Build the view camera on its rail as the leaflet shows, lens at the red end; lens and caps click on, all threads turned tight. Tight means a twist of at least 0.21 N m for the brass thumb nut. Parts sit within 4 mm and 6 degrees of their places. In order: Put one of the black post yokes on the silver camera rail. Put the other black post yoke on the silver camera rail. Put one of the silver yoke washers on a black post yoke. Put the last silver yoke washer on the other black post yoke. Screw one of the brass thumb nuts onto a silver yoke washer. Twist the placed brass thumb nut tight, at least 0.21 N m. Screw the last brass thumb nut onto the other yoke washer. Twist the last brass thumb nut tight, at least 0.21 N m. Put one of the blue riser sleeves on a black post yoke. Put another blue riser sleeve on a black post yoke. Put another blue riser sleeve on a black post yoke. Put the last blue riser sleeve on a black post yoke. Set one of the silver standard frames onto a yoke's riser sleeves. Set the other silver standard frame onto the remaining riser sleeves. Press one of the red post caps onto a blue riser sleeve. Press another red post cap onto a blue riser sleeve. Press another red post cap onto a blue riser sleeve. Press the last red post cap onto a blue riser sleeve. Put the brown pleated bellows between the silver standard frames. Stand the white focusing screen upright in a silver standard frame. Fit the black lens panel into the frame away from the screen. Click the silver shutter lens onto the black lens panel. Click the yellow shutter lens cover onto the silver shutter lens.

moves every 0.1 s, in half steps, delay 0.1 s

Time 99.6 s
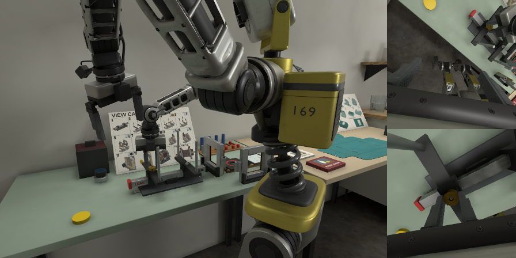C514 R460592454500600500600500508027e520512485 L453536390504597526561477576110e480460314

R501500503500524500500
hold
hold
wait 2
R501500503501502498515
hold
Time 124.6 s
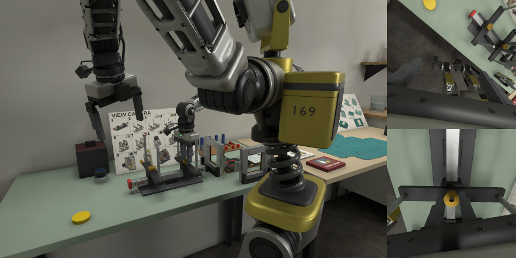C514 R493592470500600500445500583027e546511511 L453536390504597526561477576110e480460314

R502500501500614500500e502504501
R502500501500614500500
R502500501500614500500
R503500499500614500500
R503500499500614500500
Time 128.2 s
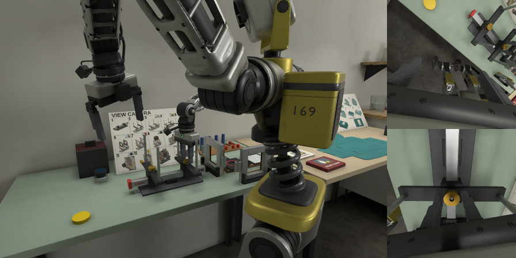C514 R494592470500600500429500571037e547511512 L454536390504597526561477576110e480460314

R500500500500388500500
R500500500500388500500
R500500500500388500500
R500500500500388500500
R500500500500388500500e494492498
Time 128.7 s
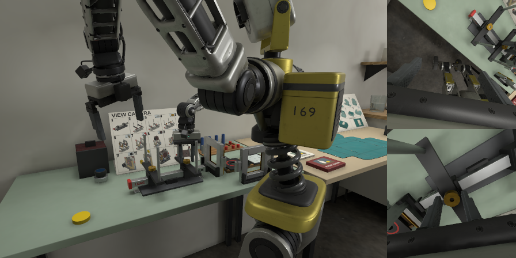C514 R494592470500600500403500474037e546509511 L454536390504597526561477576110e481460314

R500500500500388500500
R500500500500390500500
R500500500500390500500
R500500500502388501500
R500500500502412501500e493488495
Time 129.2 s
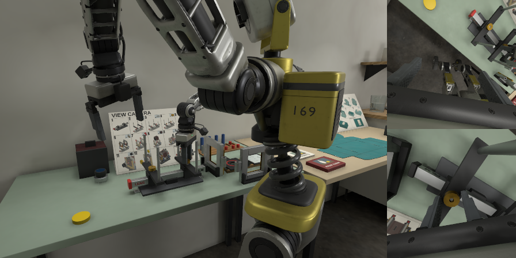C514 R494592470500600500473500404037e546508511 L454536390504597526561477576110e480460314

R500500500501456498500
hold
R500500500500500500500
hold
hold
R500500500500500500493
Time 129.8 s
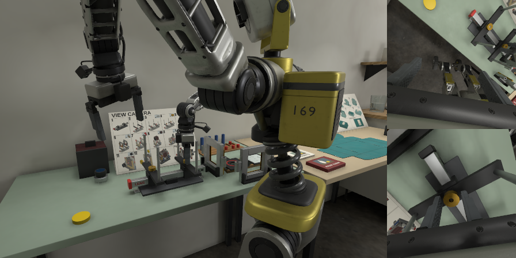C514 R494592470500600500513500401037e545507511 L454536390504597526561477576110e480460314

hold
hold
R500500500500500500493
hold
R500500500500500500493
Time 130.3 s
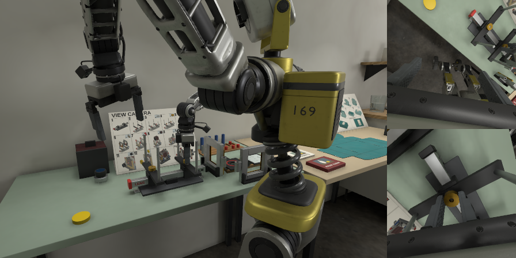C514 R494592470500600501513501401027e545507511 L454536390504597526561477576110e480460314

hold
R500500500500502500493
R500500500500526500500
R500500500500570500500
R500500500500600500500
R500500500500610500500
R500500500500612500500
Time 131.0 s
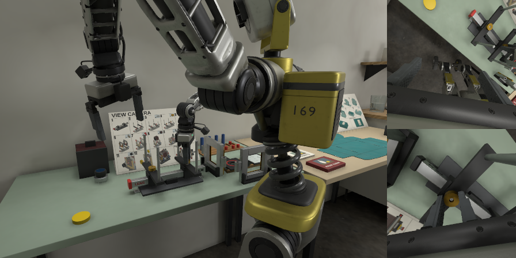C514 R494592470500600500470501405027e545507511 L454536390504597526561477576110e480460314

R500500500500612500500
R500500500500612500500e500504500
R499500502500612500500
R499500502500612500500
R501500503500612500500
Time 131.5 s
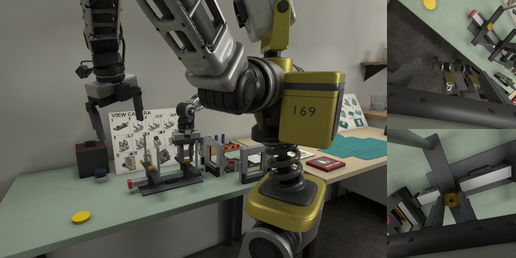C514 R493592470501600500402501478027e545509511 L454536390504597526561477576110e480460314

R502500501500612500500e502504501
R502500501500612500500
R502500501500612500500
R502500501500612500500
R502500501500612500500e500500500
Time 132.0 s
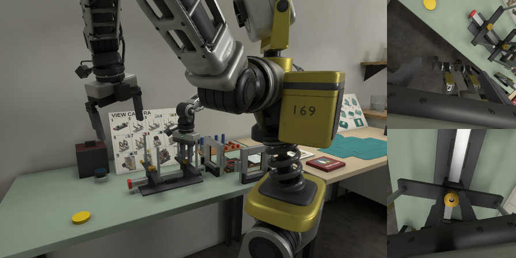C514 R493592470500600499432500573027e546511512 L453536390504597526561477576110e480460314

R502500501500612500500
R502500501501612498500
R503500499501612498500
R503500499500612500500
R503500499500612500500
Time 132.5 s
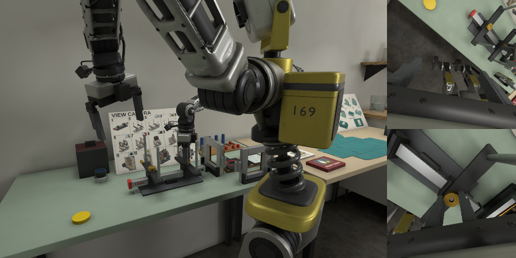C514 R493592470500600500529500596027e547513512 L454536390504597526561477576110e480460314

R503500499500612500500
R503500499500612500500e502504501
R503500499500612500500
R503500499498612499500
R501500498498612499500
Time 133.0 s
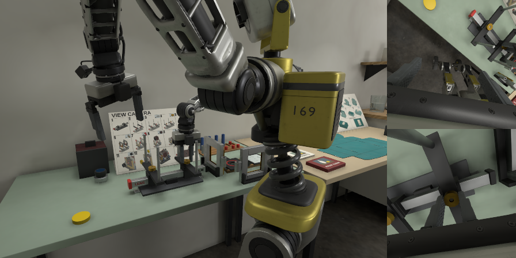C514 R493592470500600500597500523027e548515512 L453536390504597526561477576110e480460314

R501500498500612500500e504508501
R501500498500586500500
R501500498500542500500
hold
hold
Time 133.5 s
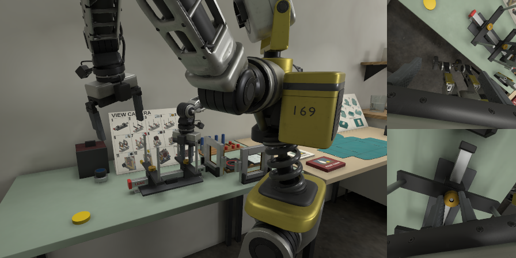C514 R493592470500600500584500445027e549518512 L454536390504597526561477576110e480460314

R501500498500500500510
hold
hold
hold
R499500502500492500500
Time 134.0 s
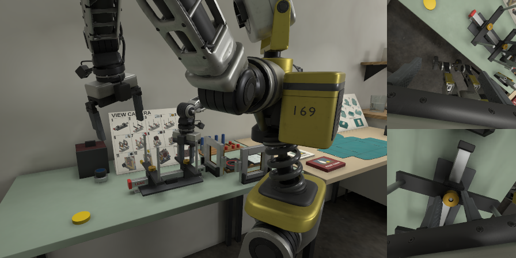C514 R494592470500600500583500445037e549518512 L454536390504597526561477576110e480460314

R499498502500452500500
R500498500500408500500
R500498500500386500500e497484501
R500500500500384500500
R500500500500384500500
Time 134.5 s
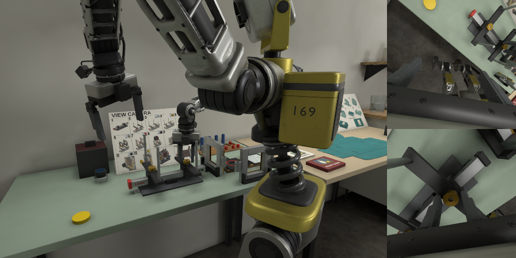C514 R494592470500600500600500498037e548516512 L454536390504597526561477576110e481460314

R500500500500382500500
R498500499500382500500e494486498
R498500499500384500500
R500500500500384500500
R500500500500382500500
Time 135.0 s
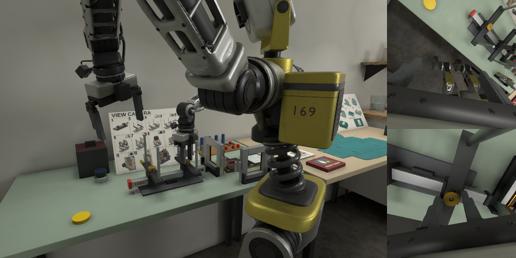C514 R493592470500600500548500588037e547513512 L454536390504597526561477576110e480460314

R500498500500382500500
R500500500500384500500e496488499
R500500500500384500500
R500500500500384500500
R500500500500384500500
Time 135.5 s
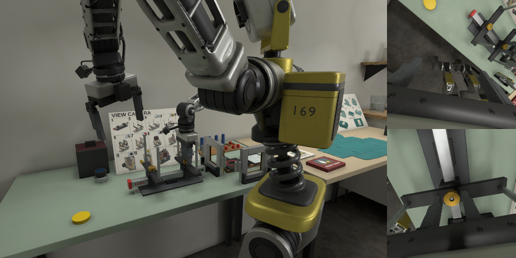C514 R493592470500600500444500583037e546511512 L454536390504597526561477576110e480460314

R500500500500382500500
R500500500500382500500e498492499
R502500501500384500500
R500500500500384500500
R500500500500384500500
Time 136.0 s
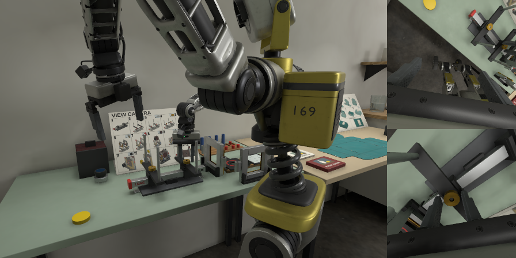C514 R494592470500600500401500489037e546509511 L454536390504597526561477576110e480460314

R500500500500382500500e494492498
R500500500500382500500
R500500500500384500500
R500500500501392498500
R500500500501432498500
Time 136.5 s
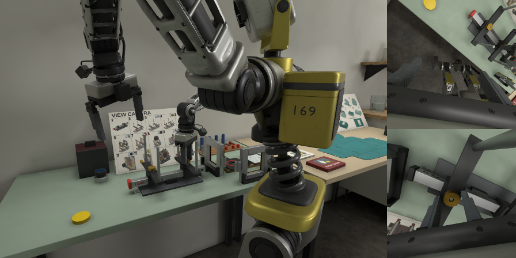C514 R494592470500600500464500407037e545508511 L454536390504597526561477576110e480460314

R500500500500474500500
hold
hold
R500500500500502500493
hold
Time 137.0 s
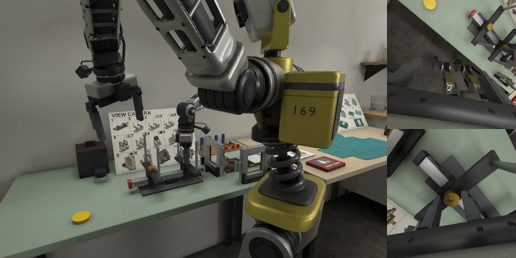C514 R494592470500600500494500400037e545508511 L454536390504597526561477576110e480460314

R500500500500500500493
hold
R500500500500508500500
R500500500500546500500e500496500
R500500500500588500493
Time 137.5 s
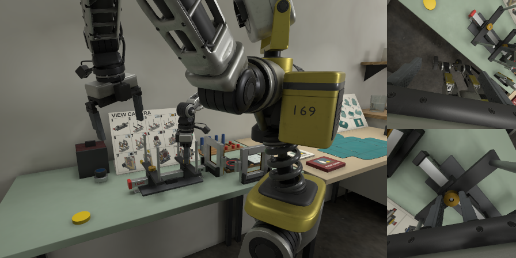C514 R494592470500600500491500400029e545508511 L454536390504597526561477576110e480460314

R500500500500608500500
R500500500500612500500
R500500500500612500500e499502502
R500500500500612500500
R500500500500612500500
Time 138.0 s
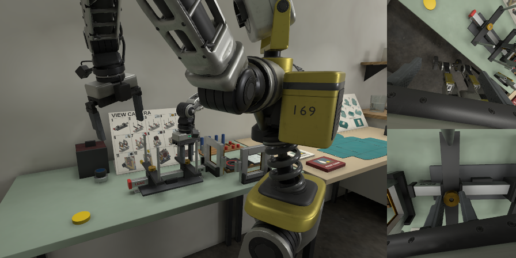C514 R493592470500600500415500448029e545509511 L454536390504597526561477576110e480460314

R502500501500612500500
R502500501500612500500
R502500501500612500500e500500500
R502500501500612500500
R502500501500612500500
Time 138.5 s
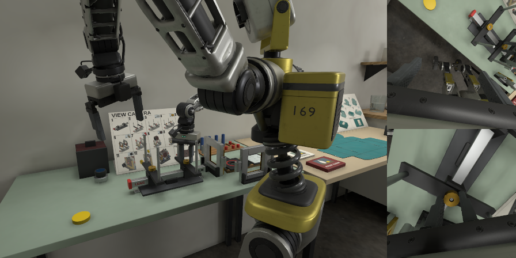C514 R493592470500600500412500548029e546510511 L454536390504597526561477576110e480460314

R502500501500612500500
R502500501500612500500
R502500501500612500500
R502500501500612500500
R503500499500612500500e502504501
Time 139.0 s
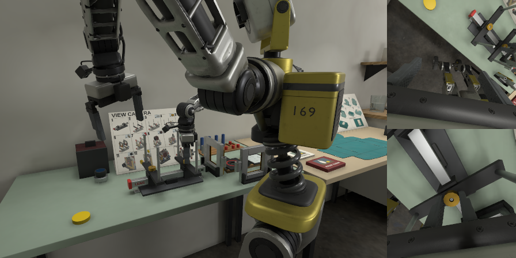C514 R493592470500600500497500600029e547513512 L454536390504597526561477576110e481460314

R503500499500610500500
R503500499498610499500
R503500499498612499500
R503500499498612499500e502504501
R503500499500604500500
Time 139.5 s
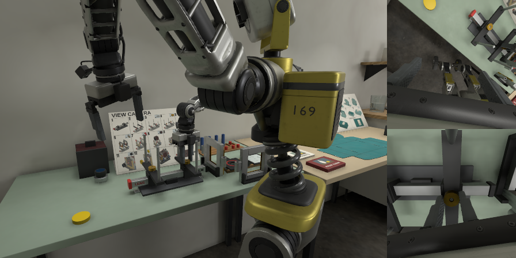C514 R493592470500600500584500554029e548515512 L454536390504597526561477576110e480460314

R501500498500566500500
R501500498500526500500
hold
hold
R502500501500524500500
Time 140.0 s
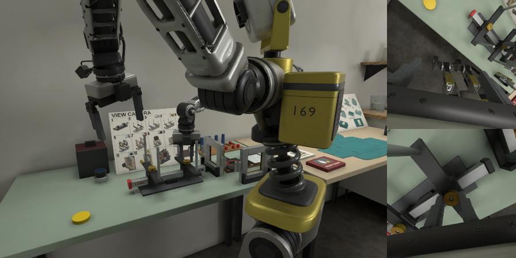C514 R493592470500600500600500507029e548515512 L454536390504597526561477576110e480460314

R502500501500544500500
R502500501500534500500
hold
hold
R502500501498522499500
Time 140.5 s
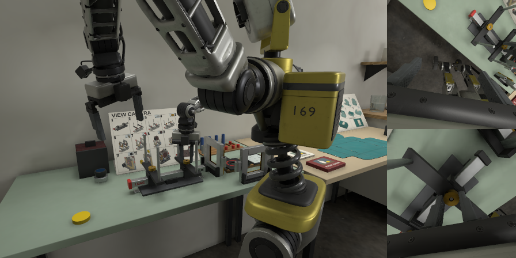C514 R493592470499600500599501485028e548516512 L454536390504597526561477576110e480460314

R502500501498542499500
R502500501501532498500
R502500501501512498492
hold
hold
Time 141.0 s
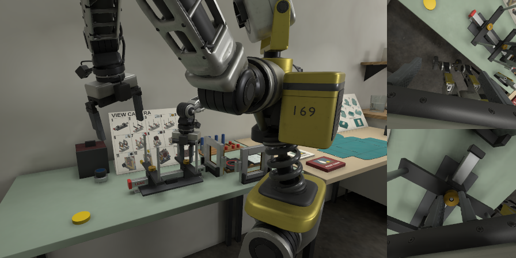C514 R493592470500600500594500466027e549517512 L454536390504597526561477576110e480460314

hold
hold
R502500501500524500500
R502500501500544500500
R502500501500534500500
hold
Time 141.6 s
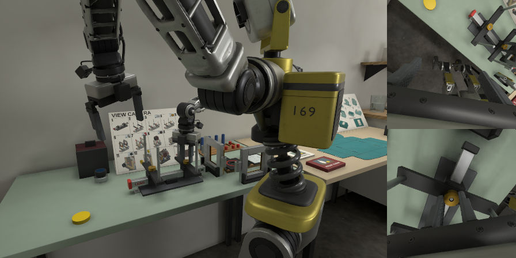C514 R493592470499600500586501449027e549518512 L454536390504597526561477576110e480460314

hold
R500500500500504500513
hold
hold
hold
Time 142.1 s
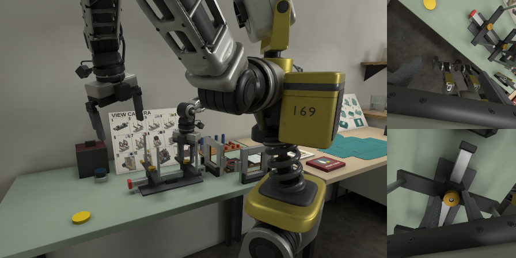C514 R494592470499600500585501447040e549518512 L454536390504597526561477576110e480460314

R500496500
R500474500
R502450507e506468507
R508438529498504499500
R518440554494510500500
